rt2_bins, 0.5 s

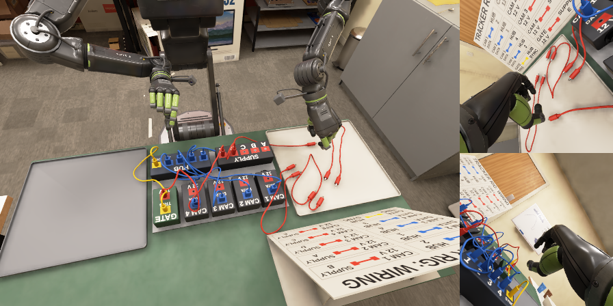R 497 -85 173, 85 -14 -51, 53 29 80, 19, tips 15 23 124, 15 70 125, 6 44 75, -10 40 66, -22 39 59. L 563 365 83, -3 28 -96, -99 -14 -1, 13, tips 17 -27 107, 17 -67 108, 7 -43 74, -10 -40 65, -21 -39 59. Base. Camera 918 -28 625, -54 16 -82, 21 98 5

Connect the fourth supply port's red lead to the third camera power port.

0 128 128 128 128 128 128 205 128 128 128 128 128 128 128 128 128 128 128 128 128 128 128 102 154 122 155 134 103 220 128 128 128 128 128 128 128 128 128 128 128 128 128 128 128 128 128 128
